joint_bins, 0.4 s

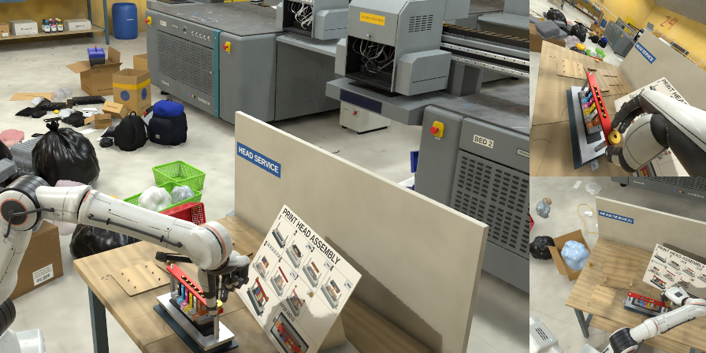R joints 30 19 85 14 95 -128, 605 -133 148, 4 7 -100, 50 86 8, 38, tips 21 37 176, 33 96 178, 9 96 178, -14 57 94, -30 56 84. Torso joints 364. Base. Camera 229 -1426 1055, 33 86 -39, 94 -35 3

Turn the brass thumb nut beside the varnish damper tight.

128 128 128 128 128 128 44 128 132 128 128 123 128 128 123 128 128 128 128 128 128 128 128 128 128 128
